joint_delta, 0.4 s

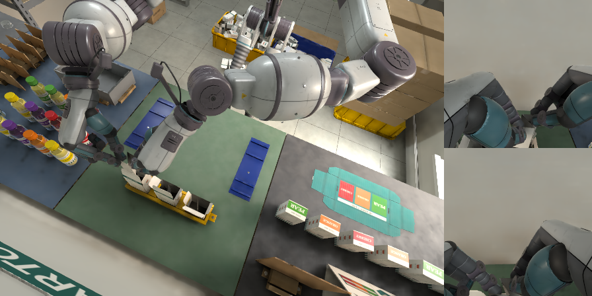R joints 86 28 -39 78 52 -68 55, 960 -112 221, 6 58 -81, 98 -20 -7, 0, tips 22 47 153, 26 63 155, 9 56 79. L joints 109 26 -83 82 56 -53 91, 931 -67 216, 10 -57 -81, -97 -25 6, 0, tips 22 -51 152, 25 -67 154, 9 -56 79. Torso joints 450. Base. Camera 1068 157 711, -46 -9 -88, -41 91 12

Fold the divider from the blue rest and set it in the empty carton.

R487498500489496518490500t502510497i501491497m500500500 L483494499488486512500501t503492498i501506498m500500500
